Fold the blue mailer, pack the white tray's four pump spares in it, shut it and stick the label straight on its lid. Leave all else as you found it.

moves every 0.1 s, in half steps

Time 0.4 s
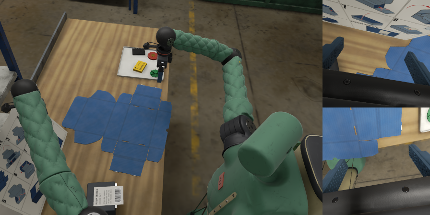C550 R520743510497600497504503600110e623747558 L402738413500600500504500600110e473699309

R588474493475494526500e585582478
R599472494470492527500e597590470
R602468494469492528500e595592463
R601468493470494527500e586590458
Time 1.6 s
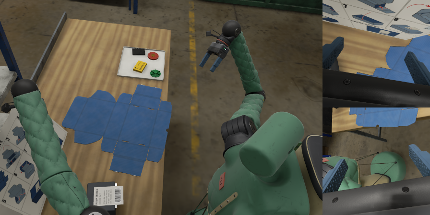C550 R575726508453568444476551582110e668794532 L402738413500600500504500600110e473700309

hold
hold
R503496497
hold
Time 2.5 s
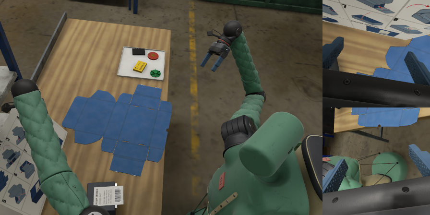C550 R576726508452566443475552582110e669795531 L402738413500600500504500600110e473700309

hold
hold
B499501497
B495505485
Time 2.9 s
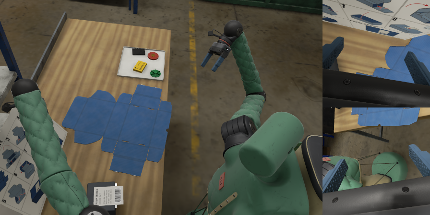C550 R577726508452566443476552582110e669795531 L403739415500600500505500600110e473700309

B489512468
B483518453
B479522443
B479522441
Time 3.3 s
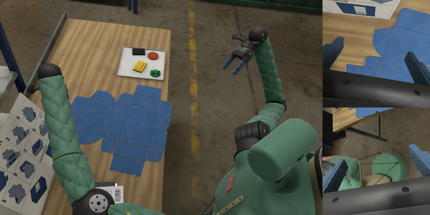C550 R607725504444566451488552584110e696795516 L421738437500600500520500598110e474699321

B480521443
B484517454
B489511470
hold
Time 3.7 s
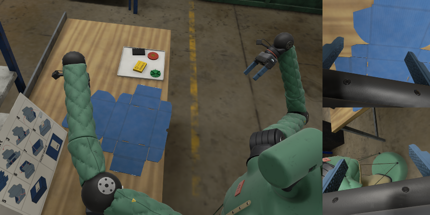C550 R627725499439566457497552585110e722795498 L435738453500600500530500595110e476700335

hold
hold
hold
hold
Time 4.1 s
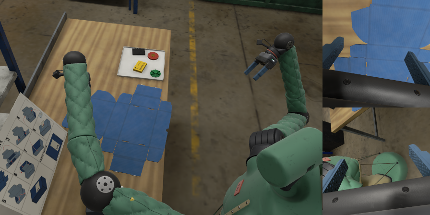C550 R628726499438566457498552585110e723795497 L435739454500600500531500595110e476700335

hold
hold
hold
R501498499
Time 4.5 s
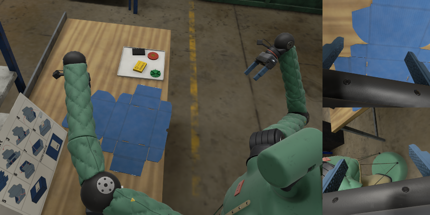C550 R628725499438566457498552585110e723795497 L435738454500600500531500595110e476700335

hold
R485500495500500500470 L516498494500500500460
R440510492 L550506487500500500460
R400520490 L579514483500500500460
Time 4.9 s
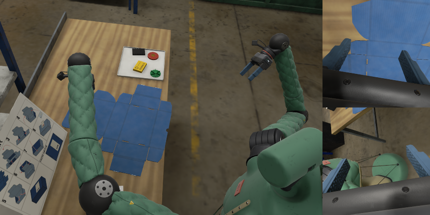C550 R619727498439566457497553585091e722794499 L442740452500600500530500595076e475700332

R385526488e480468537 L590518481500500500460e492500473
R384526491e480462537 L592518482500500500460e496500477
R387526491e475458541 L593516481501500499460e494500481
R387524491e469454546 L592516482501500499472e495502486
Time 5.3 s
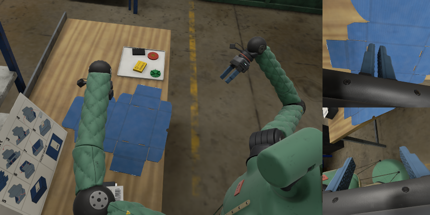C550 R594734497439567457497553585080e717786507 L461744449500600500530500595000e473699324

R387524491e466450549 L590516481e496504493
R387524491e462446550 L590516481499500499500e499504496
R387524491e455440551 L592516482e499504499
R387526491503502497500e446430557 L590516484500500500500e499502501
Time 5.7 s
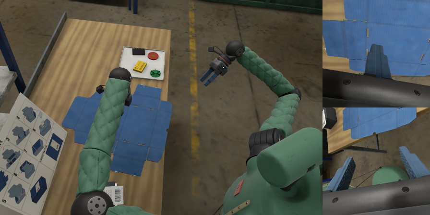C550 R570740496439567457498553585080e709775518 L480748446499600500530500595000e473698319

R389530493508502490500e429422564 L589520482503498503500e500500503
R390532494514500482500e404418570 L587522481503496506500e504494504
R391536493520500474500e380412573 L586524482504494510500
R395538494523500469500e372398567 L584522483504494513500
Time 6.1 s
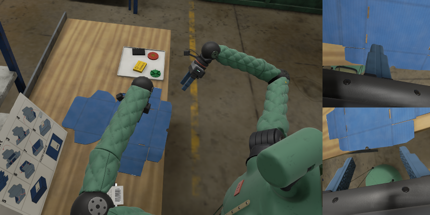C550 R546748495451580464505543590080e689758533 L498754442493600502527500596000e474695318

R408534496523500469500e384386550 L576520486504494513500
R414530497521502470500 L573518486502494511500
R414528497521502470500 L572520484502494511500
R414530497520500471500 L572520484502496511500
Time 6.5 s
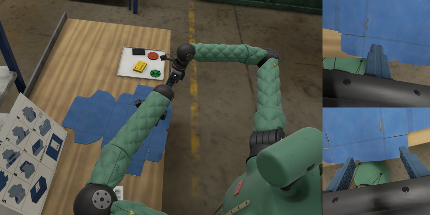C550 R527755495471593478513527595080e665731541 L514759440483599503523501597000e476691321

R412530498520500469500 L573520486504496513500
R415530498520500469500e353380492 L570520485504494513500
R411528497521500470500e341394482 L574520484504494513500
R408530496521500470500 L577520484504494513500
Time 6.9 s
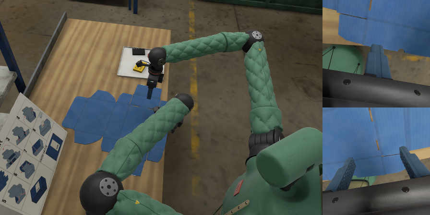C550 R510762495491599490517512598080e635705540 L527763437475597504520501598000e479686327

R415528495520500471500 L573520486504496510500
R448522496514500482500 L546520491503498506500
R482516498 L519516494e506502519
R503506500 L506508497e501508510
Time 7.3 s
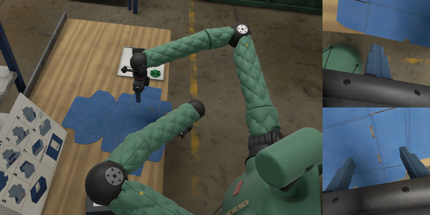C550 R498768495506600499517500598080e614694535 L537768436469595506517500598000e483683334

hold
R502496496
hold
hold
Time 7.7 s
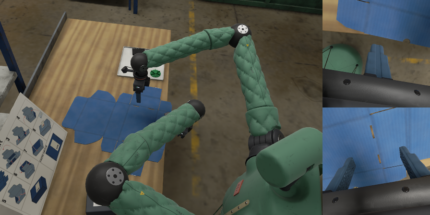C550 R498768494505600499517500598080e614694535 L537768436470595506517500598000e482684334

hold
R503496500 L503494497
hold
hold
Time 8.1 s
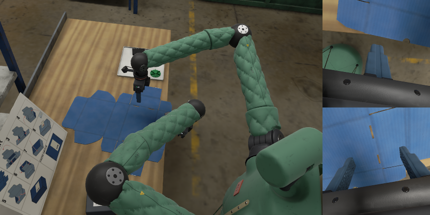C550 R498768495505600499517500598080e614694535 L537768436470595506518500598000e483683334

hold
R486514470499500493520 L503510506500500503500
R472532442498500489500e415476471 L505522514501500507500
R463540429498500486500e395462458 L505530520502500509500
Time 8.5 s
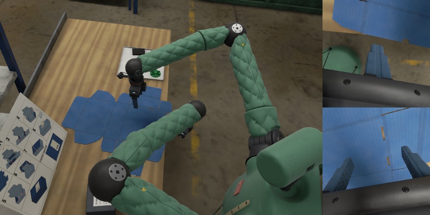C550 R495772489509600498517500598086e606691532 L537770437467594506517500598000e483684337

R464536433498500486500 L505528520502500509500
R467536430498500486500 L506528519502500509500
R471540435496500487500 L506528519502500509500
R476546438498500491500 L505526520502500509500
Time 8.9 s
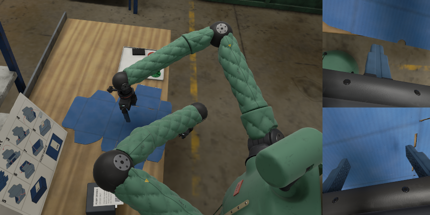C550 R487782474521598496517500598100e587687524 L538778443461592507517500599000e486685345

R485550444499500496500 L506526519501500510500
R492540464 L506526519502500509500
R499524487 L506526519502500509500
R503510497 L504516510
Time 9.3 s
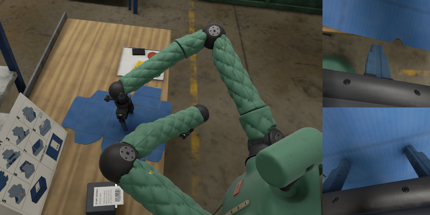C550 R485789468522597496517500598100e579688521 L539784447455589508517500599000e489687353

hold
hold
hold
hold
hold
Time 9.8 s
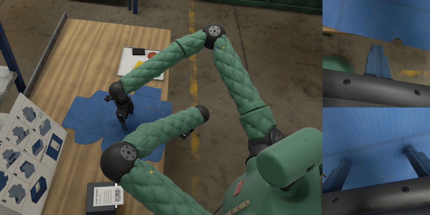C550 R485789468522597496517500598100e579688521 L539784447455589508517500599000e489688353

L507496499
R503512497 L513496499e505500509
R513512496 L517496498
R523512496 L514496498
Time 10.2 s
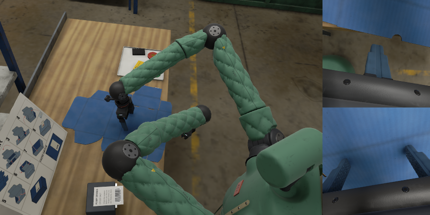C550 R486789468521598496517500598100e579688521 L541784447455589508517500599000e490687355

R534514496 L514494498
R537514496 L517494498
R538514498e509520513 L517496498
R536514498e506520513 L516496499
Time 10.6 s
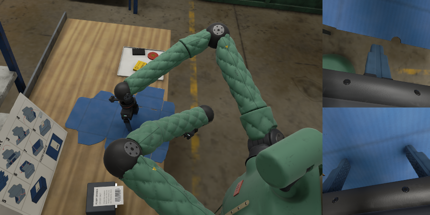C550 R491789467520598496517500599100e584688523 L544784447455589508517500599000e491686356

R526514499e498518507
hold
hold
hold
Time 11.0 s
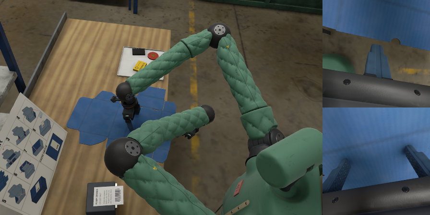C550 R493789467521598496517500599100e585689524 L545784447455589508517500599000e492686357

R510512499 L501534501
R510510499 L498568504500498500500
L480578507e489550521
L463554506
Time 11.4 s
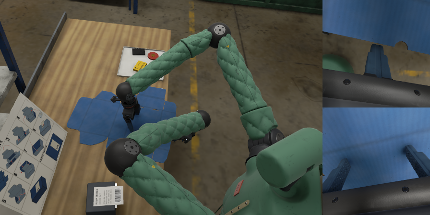C550 R493789467521598496517500599100e585688524 L542797449455589507516500599000e491693360

L470498503
L487444501
L490422501
L480426502e496470469
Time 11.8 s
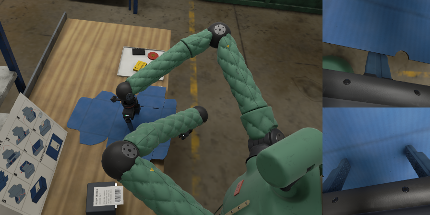C550 R493788467521598496517500599100e585688524 L538787449455589507516500599000e490690356

L466438504504500499500e491478463
L450446507508500500500e483486454
L437464508511500501500e477500453
L433476509514500501500e476508455
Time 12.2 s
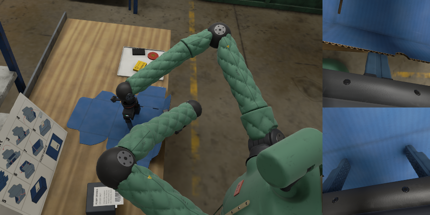C550 R493788467521598496517500598100e585688524 L530779451455589512517495598000e487685348

L433488509514498504500e477512462
L437502508511498506500e483516475
L443512508510498508500
L456518508508500506500
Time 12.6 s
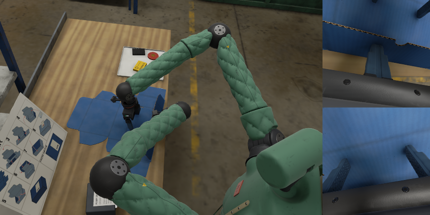C550 R493789467521598496517500598100e585689524 L516780453453586519516487598000e484687341

L473512503
L483506499
L490502498
hold
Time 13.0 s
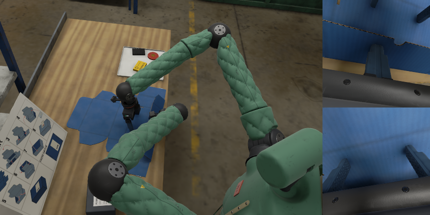C550 R493789467521598496518500598100e585689524 L514781454452585520517486598000e482689340

hold
L499496499
L524482494502500496500
L552470483502500490500e499496496
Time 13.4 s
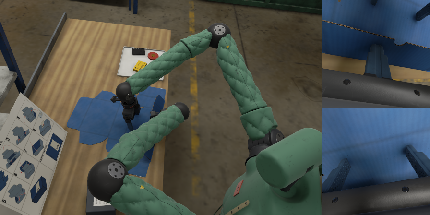C550 R493789467521598496518500598100e585689524 L515780453453586521516485598000e482689339

L563480457504502486500e491502478
L559496431504502486500e478510455
L541508414504502486500e469522436
L527510411505502485500e469524423
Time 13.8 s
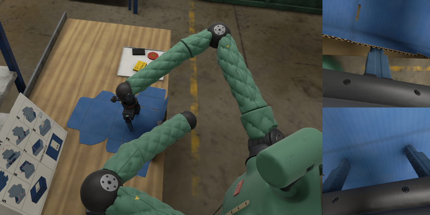C550 R493789467521598496518500598100e585688524 L527779439463590524516481597000e479689331

L513512407506502486500e464528406
L501512411506504486500e467534401
L499506445
L501502477
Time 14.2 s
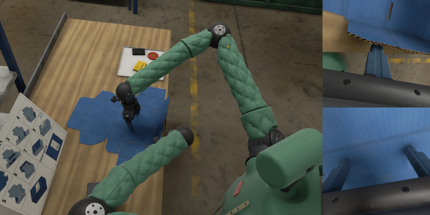C550 R493789467521598496518500598100e586689524 L527781424471591528516476596000e473693313

hold
hold
L490516468508498500500
L473530443515498502500
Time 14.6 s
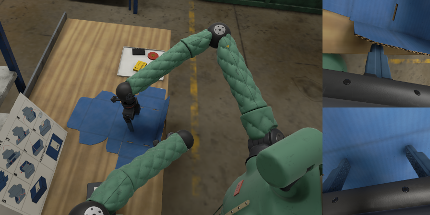C550 R493789467521598496517500598100e585688524 L526784421470590531516473595000e472694310

L447520453514500501500e479540408
L430496485510500496500e490526423
L431476519507502493500e496512447
L443470538506502495500e496512477
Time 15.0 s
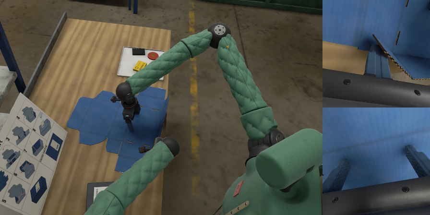C550 R493789467521598496517500598100e586689524 L512783420473589538516465592000e470699294

L456470556504502496500e497514511
L471476566503502495500e498514537
L492486572e498512555
L509496570502502496500e501512567
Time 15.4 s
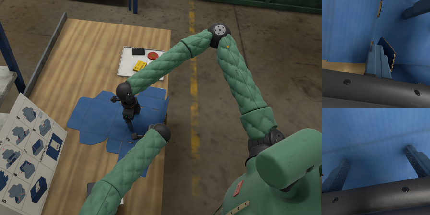C550 R493789467521598496517500598100e586689524 L508779434477589539516464592000e470700300

L525504564499502496500
L537510550495500497500
L549516539495500497500
L548518527497502497500
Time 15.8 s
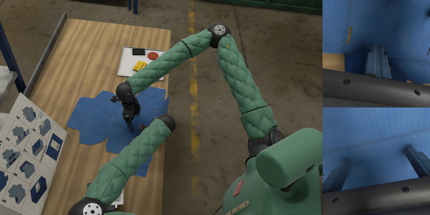C550 R493789467521598496517500598100e586689524 L516782445480591536515467593000e471701315

L533512513
L510502499e500506508
L484490482503500500500e496500477
L465482470504500502500
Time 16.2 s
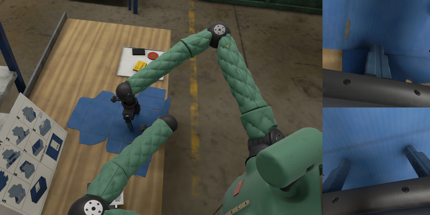C550 R493789467521598496517500598100e585688524 L516782444480591537515466593000e471701317

L457478464505498503500
R507508499 L455480462
R506494497 L452492449499500501500
R508480500500498500500 L447504438493502498500e493510429
